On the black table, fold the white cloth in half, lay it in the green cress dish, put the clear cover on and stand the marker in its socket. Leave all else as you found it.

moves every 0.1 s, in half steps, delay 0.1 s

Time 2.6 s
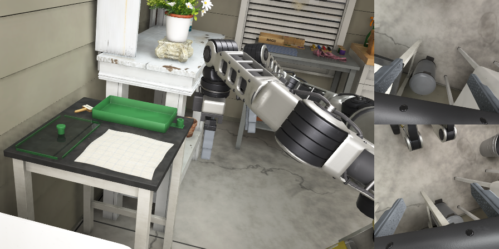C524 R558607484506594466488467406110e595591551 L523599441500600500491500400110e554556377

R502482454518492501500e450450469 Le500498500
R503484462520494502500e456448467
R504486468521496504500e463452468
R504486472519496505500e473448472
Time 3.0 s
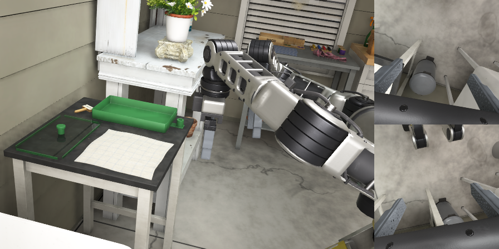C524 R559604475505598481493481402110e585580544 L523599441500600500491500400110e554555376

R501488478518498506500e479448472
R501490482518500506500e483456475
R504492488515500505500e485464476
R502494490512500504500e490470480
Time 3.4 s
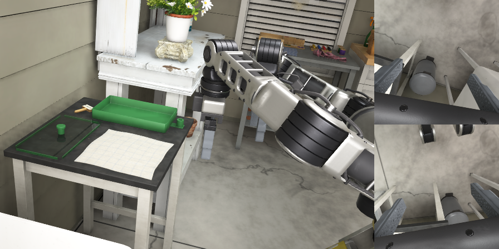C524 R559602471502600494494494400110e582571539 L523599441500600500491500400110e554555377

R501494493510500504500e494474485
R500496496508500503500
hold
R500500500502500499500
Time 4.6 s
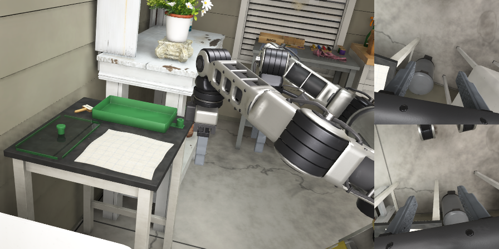C524 R556607455500600501495501400069e572563524 L518606433500600500492500400069e553559371

R481542387e450504402 L462544445500496500500
R481542387498498501486 L460546445500496500486
R481544387 L460546445
R481544387 L462546445500498500500
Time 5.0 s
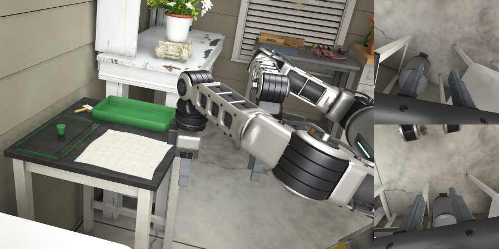C524 R552616431500600500496500400042e562565502 L509615422500600500494500400042e551565363

R482538399 L464540450500496500500
R484532416 L470532459
R490522439499498503500 L479524472
R494514459 L485516480
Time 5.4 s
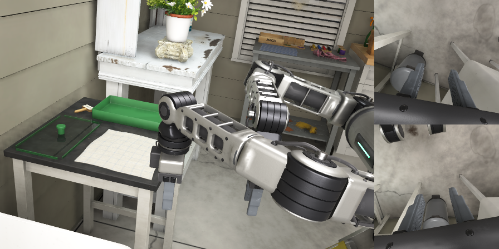C524 R549623413500600500496500400042e560569484 L503623413501600500496500400042e551569359

R496506480
L499502498
R498500501500500500500
R500500500 L500500500
hold
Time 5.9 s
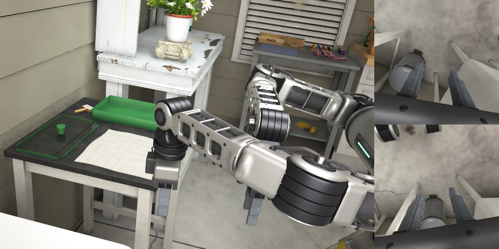C524 R549624410500600500497500400042e560570482 L502624412500600500496500400042e551570359

hold
B500500496
B500500489
B500500480
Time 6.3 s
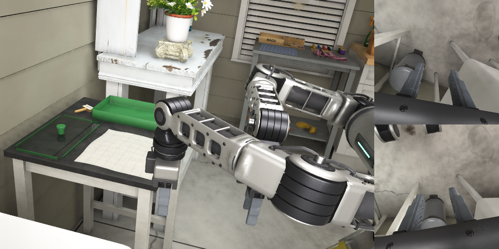C524 R548624411500600500495500400042e560570483 L502624413500600500495500400042e550570360

B500500472
B500500464
R499500503 L501500502 B500500457
B500500450
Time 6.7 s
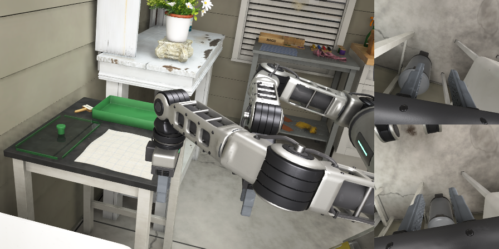C524 R547624423500600500483500401042e566570490 L501624430500600500483500401042e543570369

B500500444
B500500438
L499500503 B500500432
B500500427
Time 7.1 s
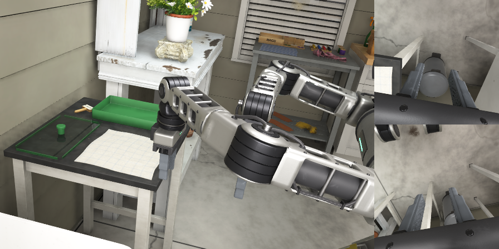C524 R547624438500600500468500405042e578570503 L503624453500600500467500405042e534570388

B500500423
B500500420
B500500418
B500500416
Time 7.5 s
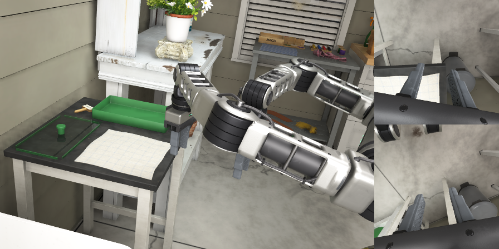C524 R551624459500600500446500416042e597570515 L512624484500600500446500416042e527570414

B500500415
B500500415
B500500416
B500500418
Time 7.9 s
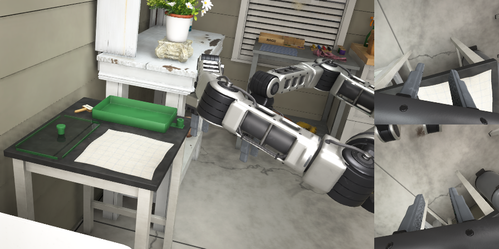C524 R561624480500600500427500432042e620570523 L530624514500600500427500432042e527570442

B500500420
B500500423
B500500427
B500500432
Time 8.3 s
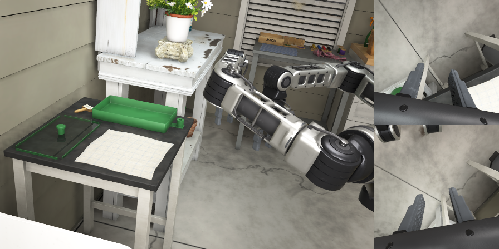C524 R575624497500600500413500450042e641570525 L552624537500600500413500450042e533570468

B500500437
B500500443
L499500498 B500500450
B500500457
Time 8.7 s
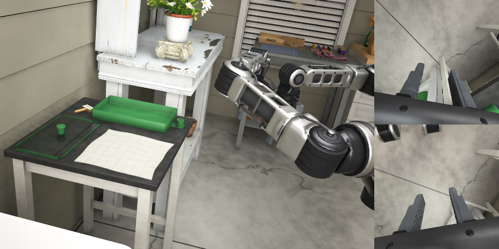C524 R587624507500600500406500466042e658570523 L572624550500600500406500466042e541570485

B500500464
B500500472
L498500501 B500500480
R497500499 B500500488
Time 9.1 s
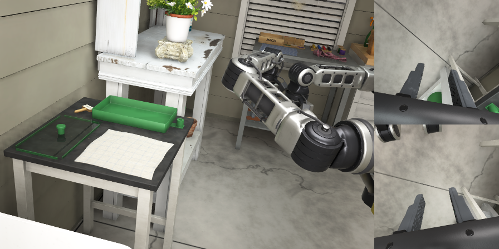C524 R595624511500600500403500474042e666570521 L583624556500600500403500475042e546570494

L497500499 B502500495
B512500499
B528500500
L499502503500498500500 B540500500
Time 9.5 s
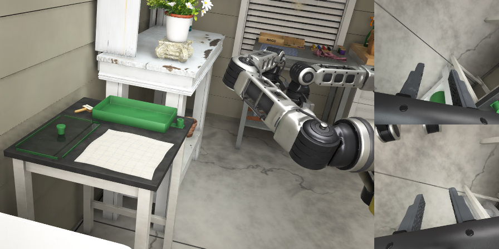C524 R594623516500600501403500475042e665570526 L582623561500600500403500475042e545570499

B543500500
L500500500500500500500 B535500500
B519500500
B506500503
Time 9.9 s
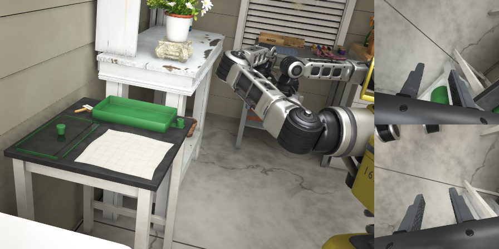C524 R591624531500600500403500475042e663570540 L579624576500600500403500475042e542570514

B504500510
B509500520
B516500530
B522501539
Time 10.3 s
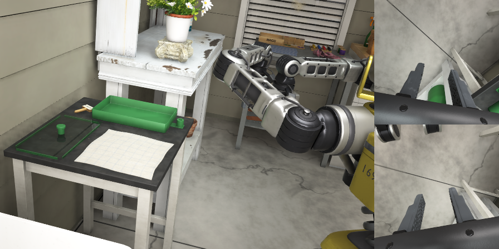C524 R586624532500600500405500470042e657570545 L572624576500600500405500470042e538570512

L497500499 B527501547
R498500501 B531502555
R497500499 B534502562
B538502568
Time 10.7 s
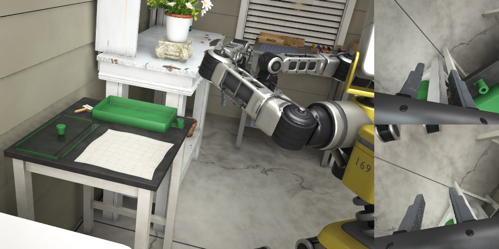C524 R570624535500600500411500455042e638570559 L549624576500600500411500455042e526570508

B541502573
B543503578
B544504581
L499500498 B545504582
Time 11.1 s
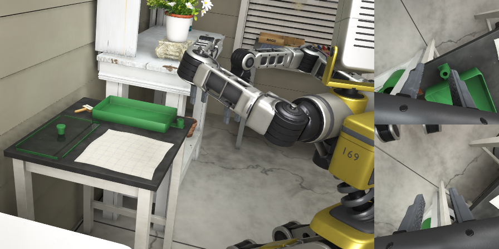C524 R547624535500600500423500436042e607570574 L517624571500600500423500436042e510570499

L499500498 B546504583
B546503583
B544503581
L500500500 B543503578
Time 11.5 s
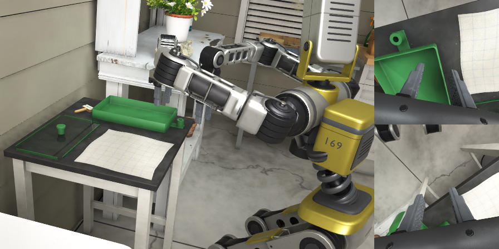C524 R520624528500600500443500418042e572570582 L481624554500600500443500418042e495570485

B541503574
B538503570
B535502564
B531502557
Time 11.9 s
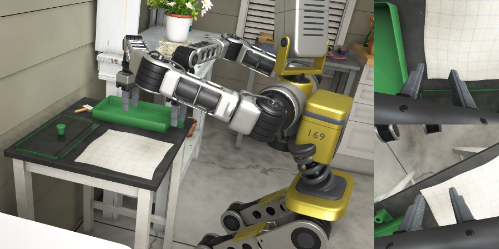C524 R503624520500600500459500409042e541570581 L461624538500600500459500409042e486570471

L501500502 B527501549
B523501541
B518500532
R501500502 L501500502 B512500522
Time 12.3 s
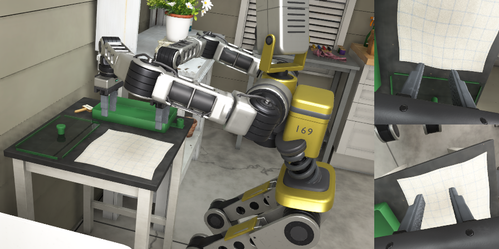C524 R493624512500600500471500404042e522570578 L448624526500600500471500404042e482570462

B507500513
hold
L501500502
hold
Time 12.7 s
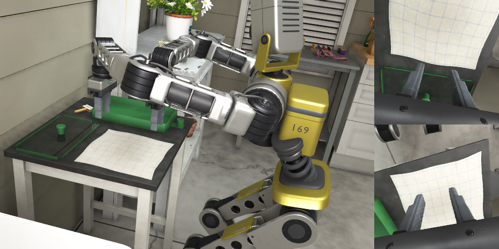C524 R491624511500600500473500404042e519570577 L446624523500600500473500404042e481570460

hold
hold
R498516501 L498516501
R498536501 L497536499
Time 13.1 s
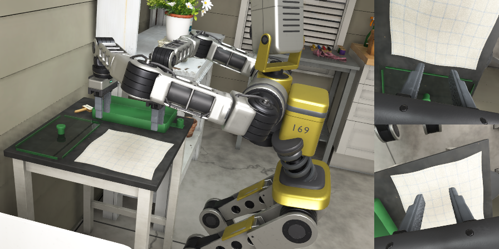C524 R491625511500600500473500404042e519570578 L446625524500600500473500404042e481570460

R496558502500498500500 L496560500500498500500
R496570502 L494570500
R496576502499498498500 L494576500500498500500
R496574502 L493574499
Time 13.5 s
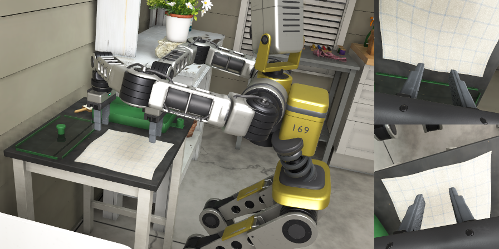C524 R490639511500600500474500403042e517578578 L445639524500600500474500403042e480577461

R496562502500498500500 L496562500
R498548501e498516496 L500548500
R500534500e499510498 L500534500
R501526502 L500526500
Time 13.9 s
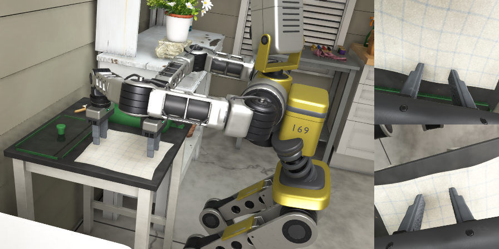C524 R490650511500600500475500403042e517583577 L445650523500600500474500403042e479583461

R501518502 L500516500
R498510501 L500512500
R499504498
R500502500
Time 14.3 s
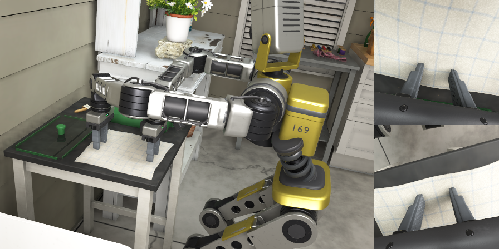C524 R490652512500600500475500403042e517585577 L444652523500600500474500403042e479584462

hold
hold
R500504500500500500491 L500504500500500500490
R500504500500502500490 L500504500500500500490
R500504500500500500490 L499504498500500500492
